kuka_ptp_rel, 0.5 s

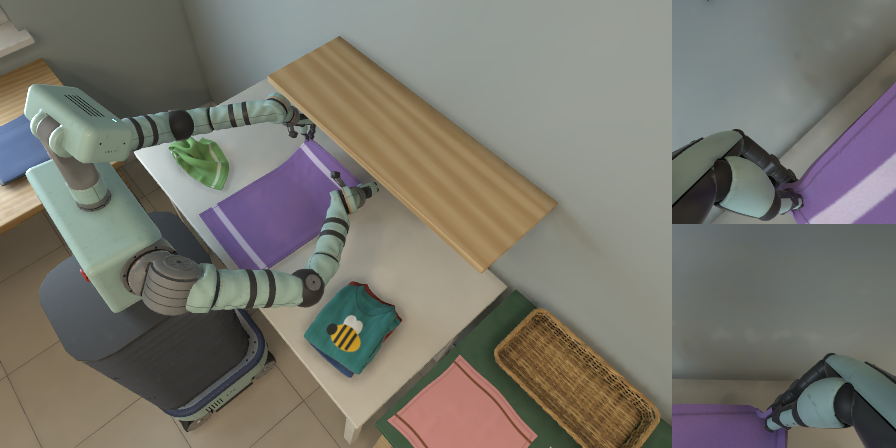R joints 56 38 -50 70 46 -46 99, 683 -151 83, 26 56 -79, 91 -42 0, 0, tips 12 36 105, 16 44 106, 3 43 108. L joints 63 21 -36 56 50 -72 57, 683 118 83, 0 -9 -100, -100 -1 0, 0, tips 12 -34 105, 19 -42 106, 3 -40 105. Torso joints 255. Base. Camera 75 -743 1276, 33 39 -86, 77 -64 0

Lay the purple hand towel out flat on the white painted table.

R: PTP_REL {A1 -3.31, A2 -3.24, A3 8.63, A4 0.56, A5 -1.22, A6 -3.81, A7 -5.23}
L: PTP_REL {A1 -1.31, A2 -1.96, A3 5.29, A4 0.99, A5 -3.23, A6 -2.24, A7 -1.65}
L: GRIP(0.2)
SET_torso({t1 -9.8})
